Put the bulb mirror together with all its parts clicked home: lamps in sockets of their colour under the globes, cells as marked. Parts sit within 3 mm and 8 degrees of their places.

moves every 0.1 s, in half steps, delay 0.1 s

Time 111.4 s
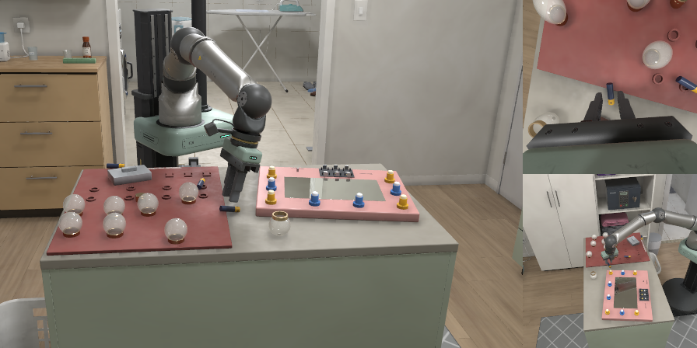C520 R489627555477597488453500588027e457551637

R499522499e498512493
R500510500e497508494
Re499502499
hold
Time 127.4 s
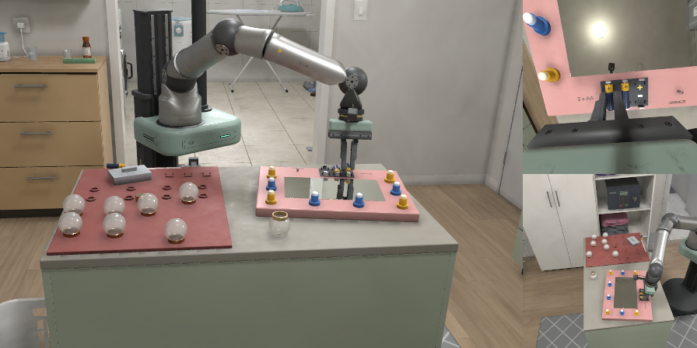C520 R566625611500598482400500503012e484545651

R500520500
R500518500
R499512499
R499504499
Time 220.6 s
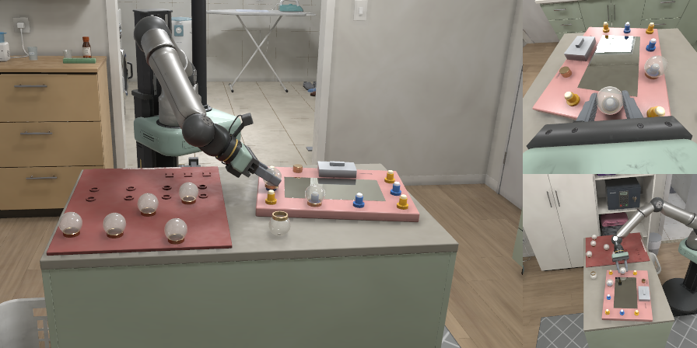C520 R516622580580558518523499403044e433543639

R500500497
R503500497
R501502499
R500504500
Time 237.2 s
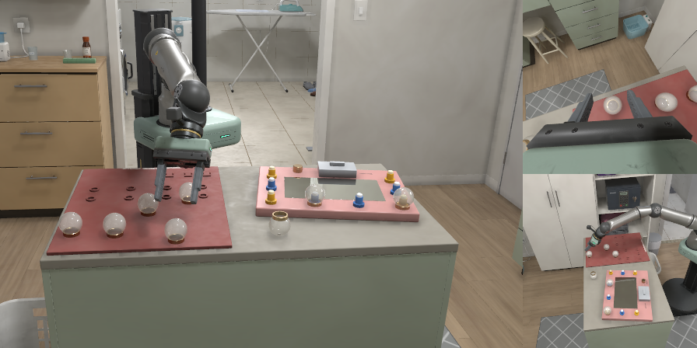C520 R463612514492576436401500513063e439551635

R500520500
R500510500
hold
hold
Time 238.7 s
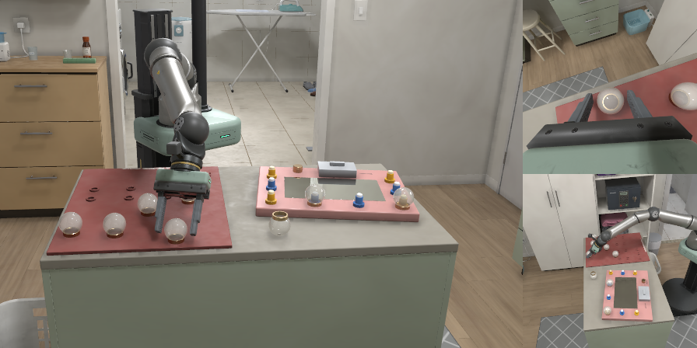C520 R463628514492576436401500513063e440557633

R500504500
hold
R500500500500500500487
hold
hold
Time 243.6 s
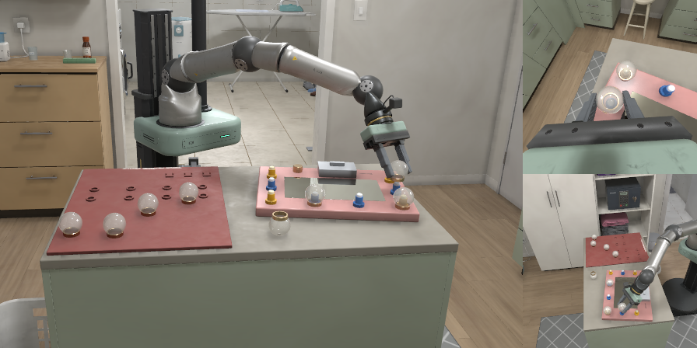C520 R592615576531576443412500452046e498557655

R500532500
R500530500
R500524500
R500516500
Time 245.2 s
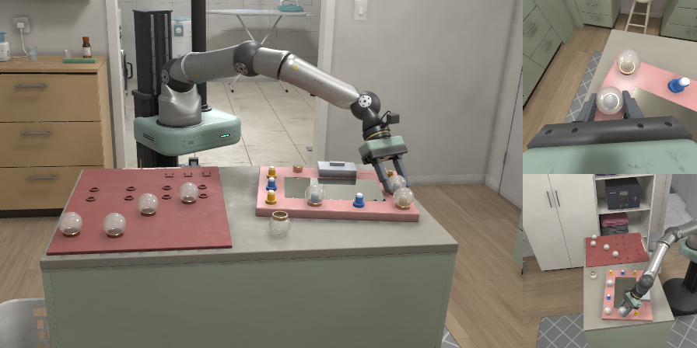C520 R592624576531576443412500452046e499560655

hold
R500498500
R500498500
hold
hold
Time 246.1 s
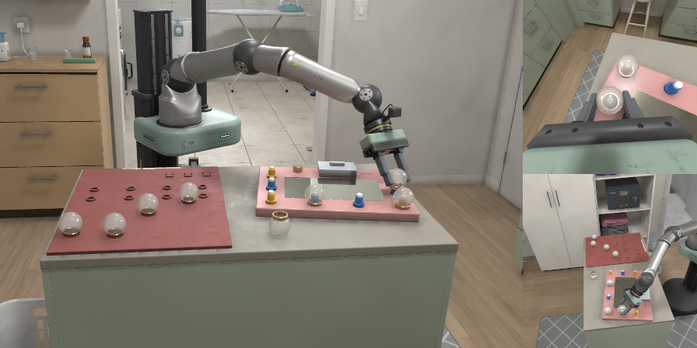C520 R592618576531576443412500453046e498557655

R458456481501512501500
R429466470503520500500e463460487
R414476467503524500500e454456485
R404484466501528501500e456458489
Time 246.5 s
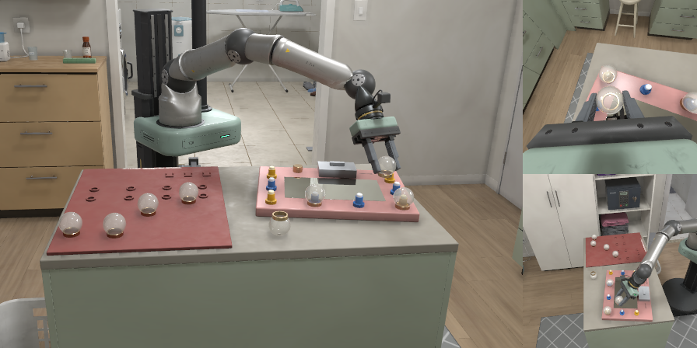C520 R578610570523577440406501465046e490548653

R402488467501528501500
R398492469501528501500
R398494472501528501500
R398498475501530501500
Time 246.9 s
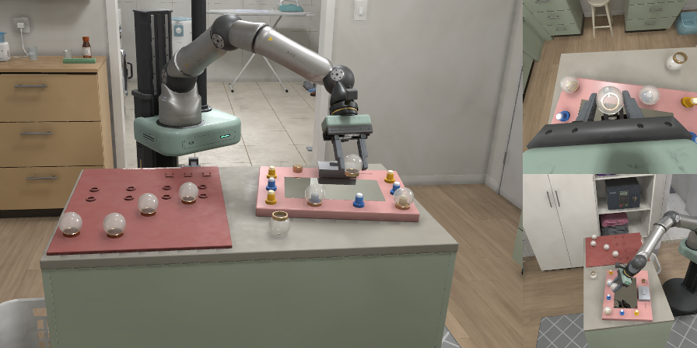C520 R556608563509578438401500486046e481539653

R397500479501530501500
R397502482499530501500
R397502485499528501500
R398506487499528501500
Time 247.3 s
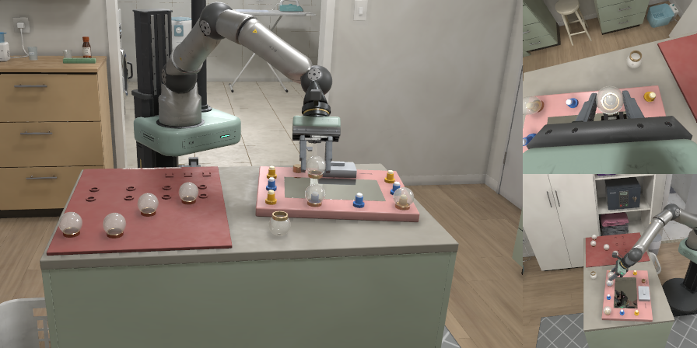C520 R533608558495577437400500509046e474532654

R408510491499526501500
R421514495499524501500e476488500
R440520497500518500500
R460524499500512500500
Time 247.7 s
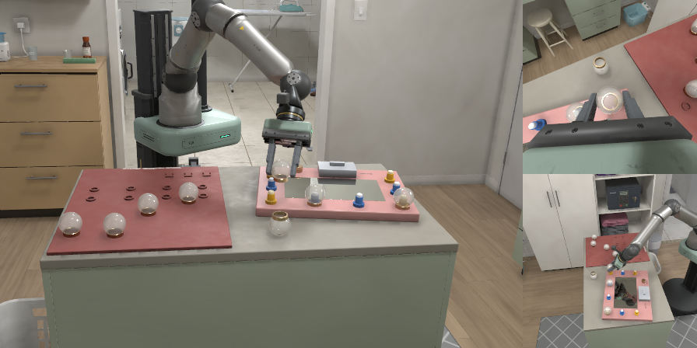C520 R515611557483577438403500526046e468529654

R483522501
R496518499
hold
R501502501
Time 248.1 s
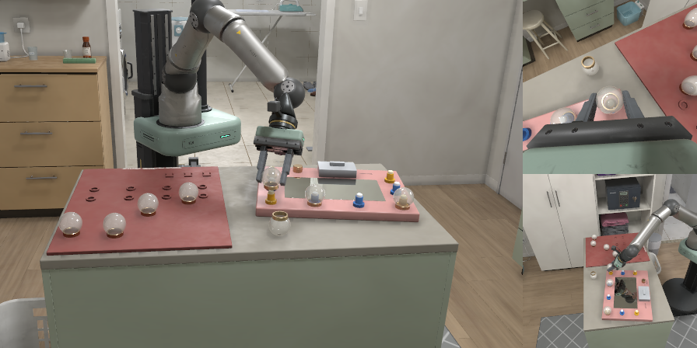C520 R513615557482577438404500528046e469530653

hold
hold
R501500499
hold
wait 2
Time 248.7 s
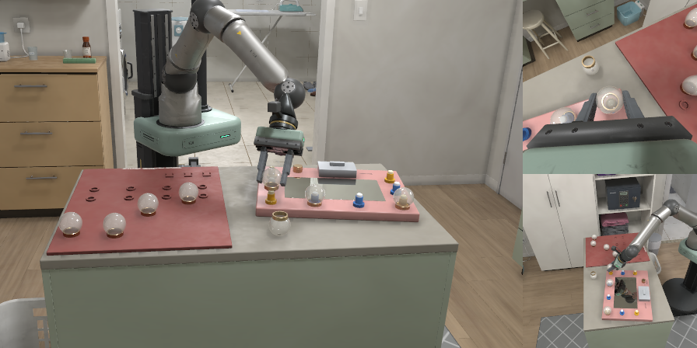C520 R513615557482577438404500528046e469530653

R500512500
R500524500
R500530500
R500530500
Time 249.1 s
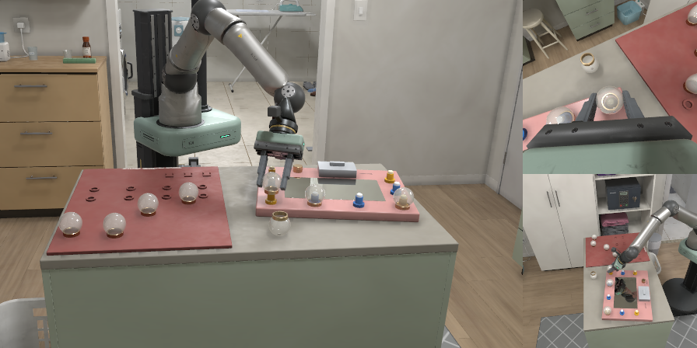C520 R513619557482577438404500528046e470532652

R500526500
R500518500
hold
R500502500
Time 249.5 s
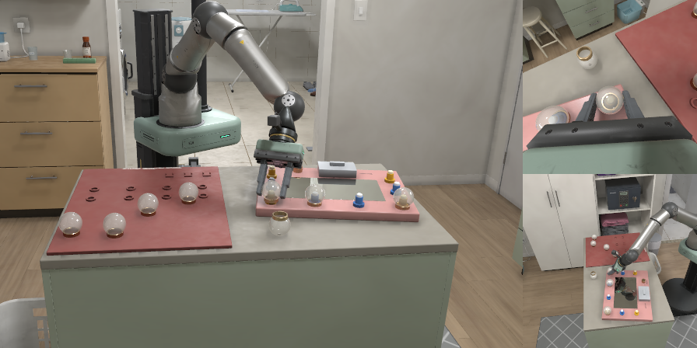C520 R513623557482577438404500528046e471533651

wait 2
R500508500
R500518500
R500522500
R500524500500500500500
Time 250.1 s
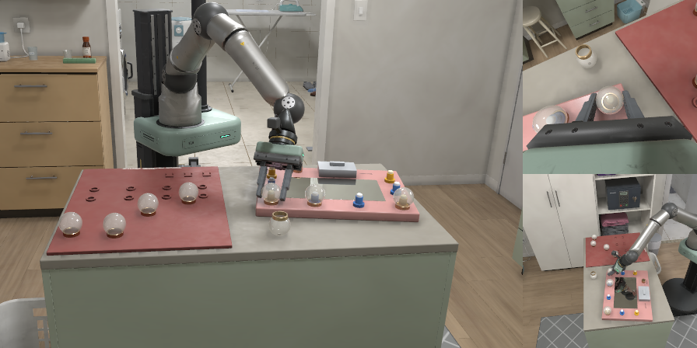C520 R513625557482576438404500528046e471534651

R500526500
R500524500
R500512500
R500498500
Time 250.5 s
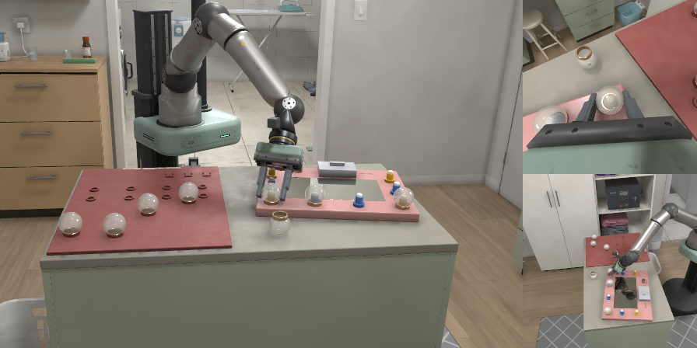C520 R513625557482575437404501528046e472534651

R500496500
hold
hold
hold
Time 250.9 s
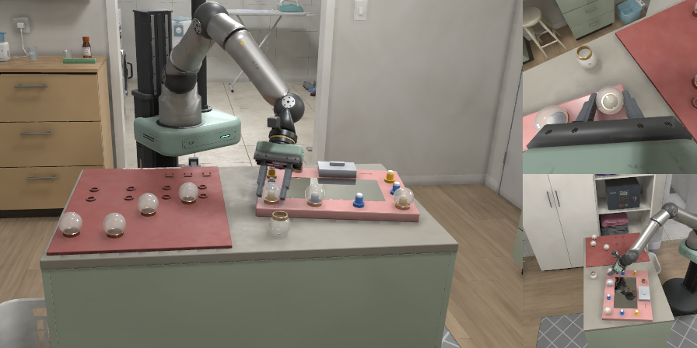C520 R513624557482576438404500528046e471534651

R500486500
R500470500
R500454506
R501446514500502500500
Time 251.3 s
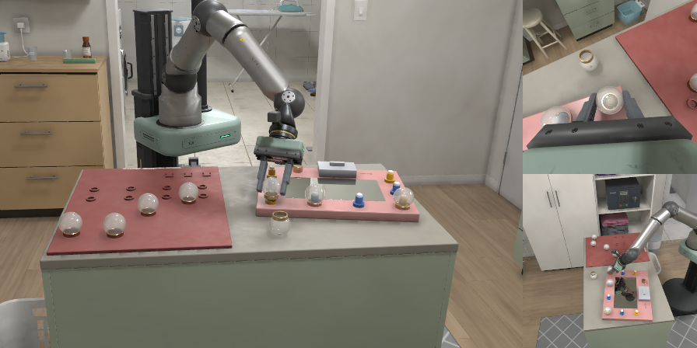C520 R513618557482576438404500528046e470531653

R502452540500508500500
R504466566501512499500
R503482576501514501500
R499500569501514501500e504474528
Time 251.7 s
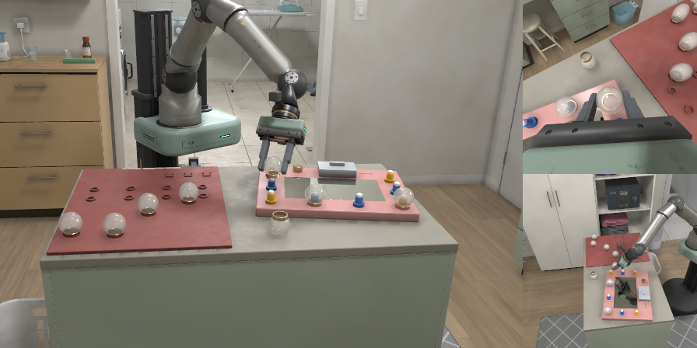C520 R513610570478577440406500535046e470522661

R499516551500510500500e505488515
R498522531500506500500
R499522516
R499516504
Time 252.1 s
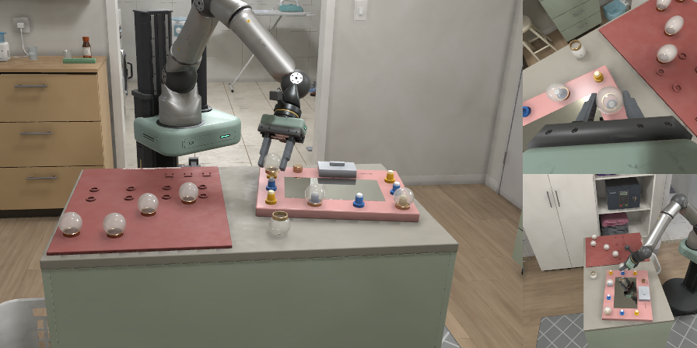C520 R513614578474577441408500540046e471521663

R500508500
hold
hold
R500502500
hold
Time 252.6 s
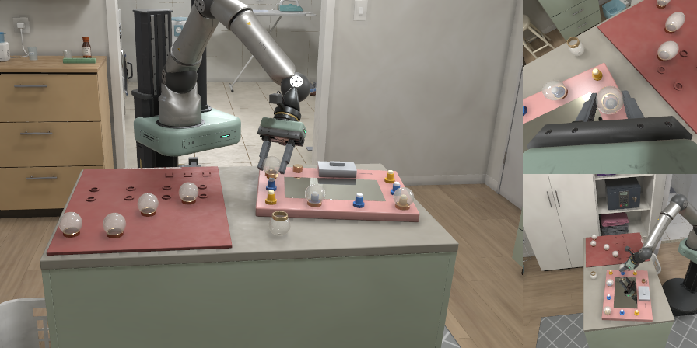C520 R513615578474577441408500540046e471521663

hold
hold
R500510500
R500522500
R500530500
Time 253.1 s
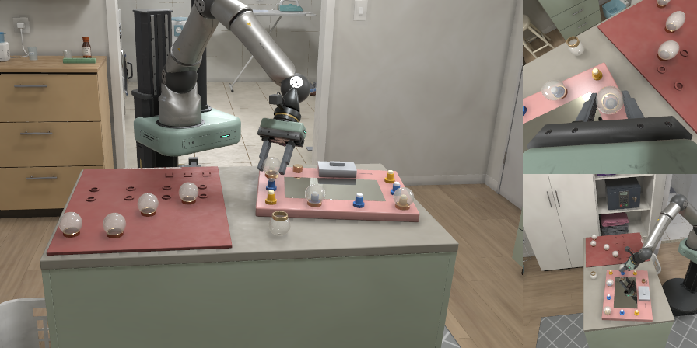C520 R513617578474577441408500540046e472522662

R500530500
R499524499
R499516499
R500510500
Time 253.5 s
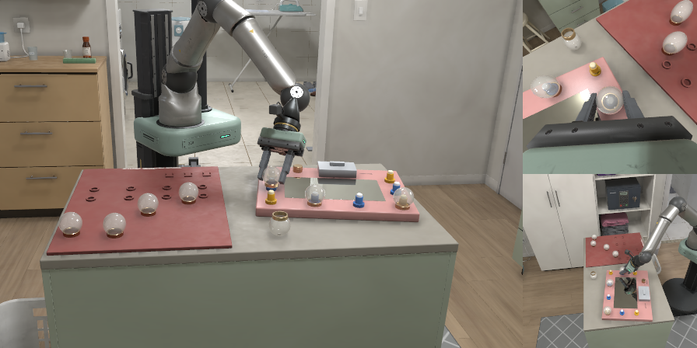C520 R513623578474577441408500540046e474524661

hold
hold
hold
R500508500
R500516500
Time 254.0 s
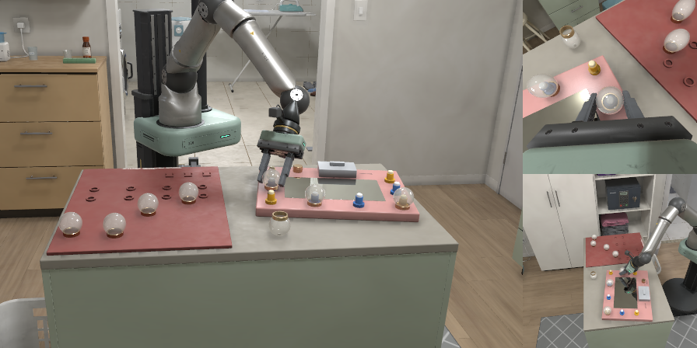C520 R513624578474577441408500540046e474525660

R500518500
R500522500500500500500
R500524500
R500522500
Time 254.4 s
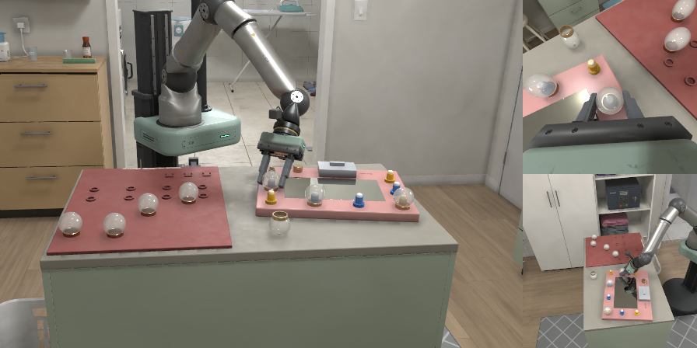C520 R513625578474575440409501541046e475525660

R500510500
R500498500
R500496500
hold
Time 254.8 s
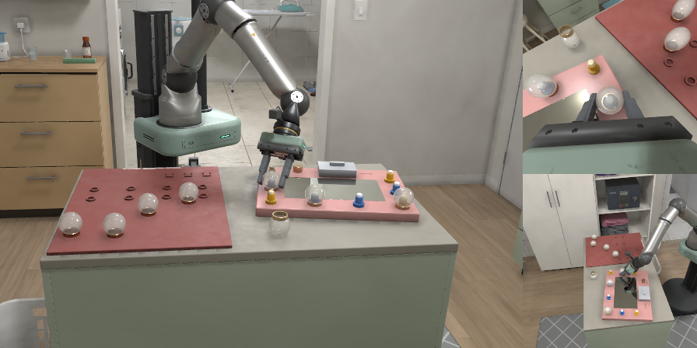C520 R513624578474576441408500540045e474525661

R500498500
hold
hold
hold
R500486500
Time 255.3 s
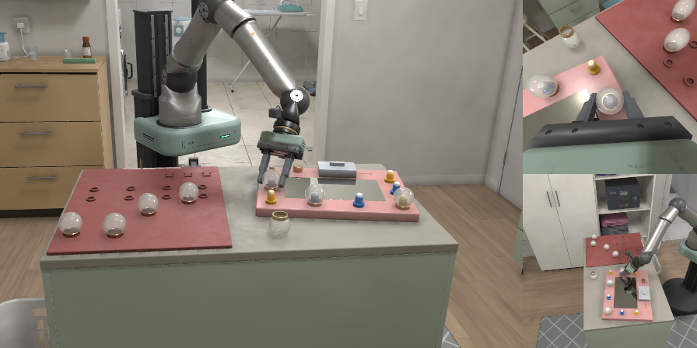C520 R513624578474576441408500540045e474525661

R503468500
R504454498500498500500
R512448492501494501500
R540452480504484498500
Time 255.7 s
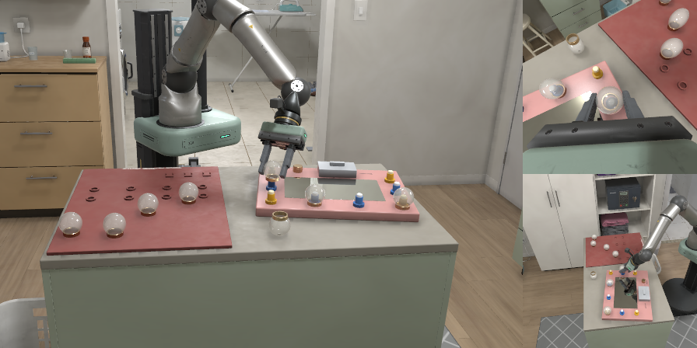C520 R514615577475577441408500538045e472521663

R568462467506472497500
R585476461504464498500
R593486458504460498500e507540466
R596492458501458499500e510546463
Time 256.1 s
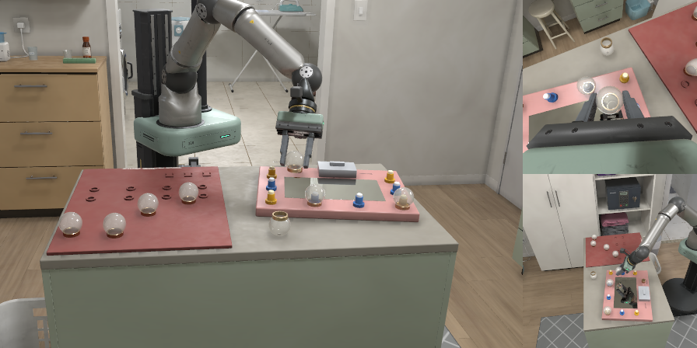C520 R532609569491579440401500514045e473527658

R593496458499458499500
R596500461497458497500
R596504463497460497500
R586510468494464497500
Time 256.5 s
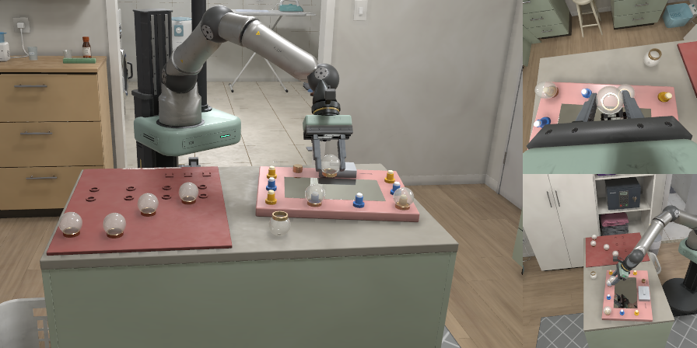C520 R553608560511579440402500483045e478540651

R574516473493468499500
R554522479493476499500
R536528487496484499500
R517524494
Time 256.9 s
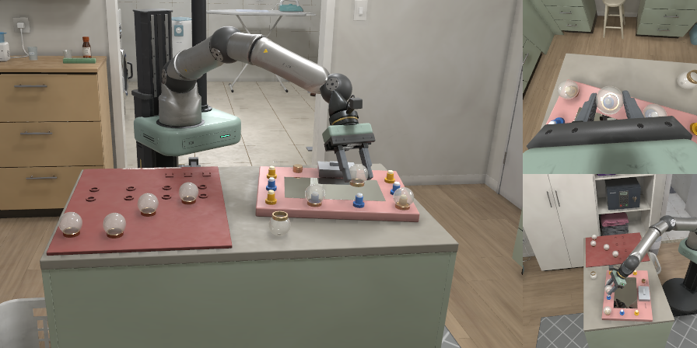C520 R565613556522577440406499465045e483551647

R504516498
hold
R500504500
hold
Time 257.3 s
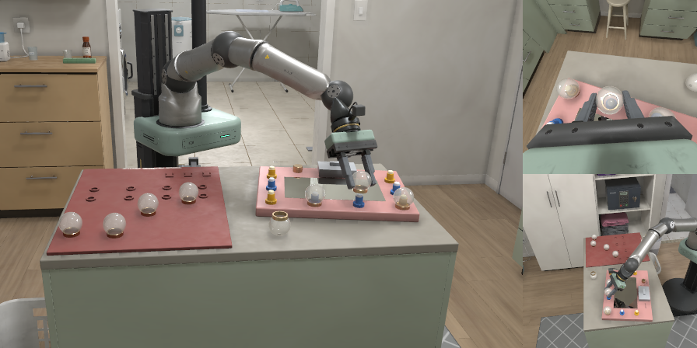C520 R566615555523576440407500464045e484553647

hold
hold
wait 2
R499512501
R499524501
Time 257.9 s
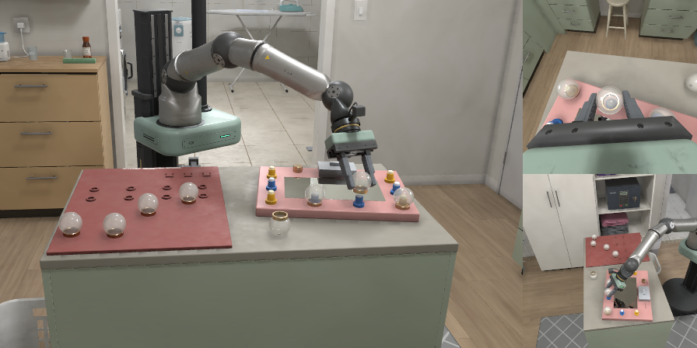C520 R566616555523576440407500464045e484553647

R500530500
R501530499
R500524500
R500516500
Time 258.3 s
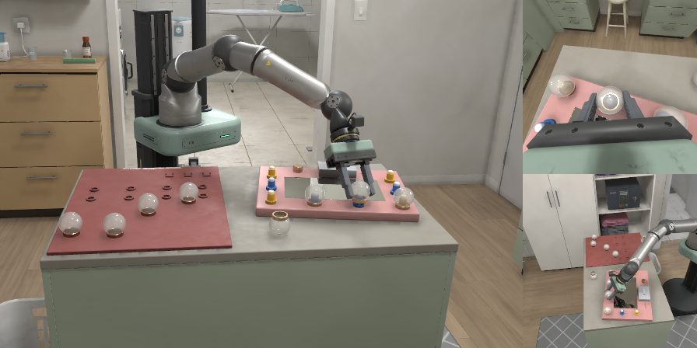C520 R566623555523576440407500464045e485555647

R500508500
hold
hold
hold
R500508500
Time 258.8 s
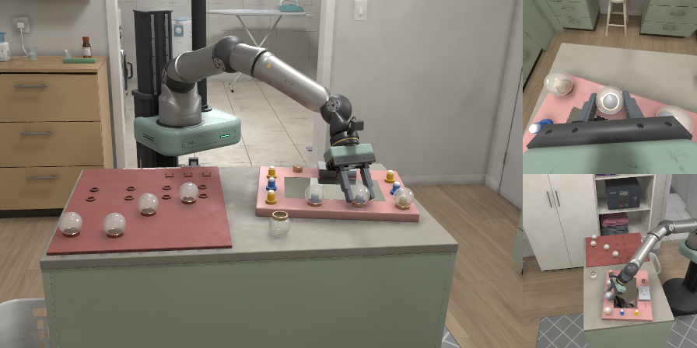C520 R566624555523576440407500464045e485556646

R500518500
R500524500
R501528501
R501530501
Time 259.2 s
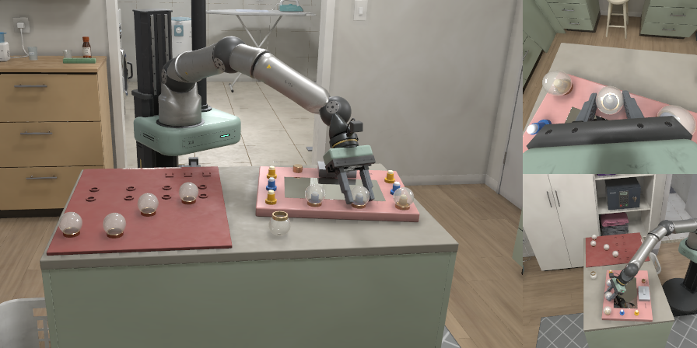C520 R566625555523575439407500464045e485556647

R501528501
R501514501
R501500501
R501496501
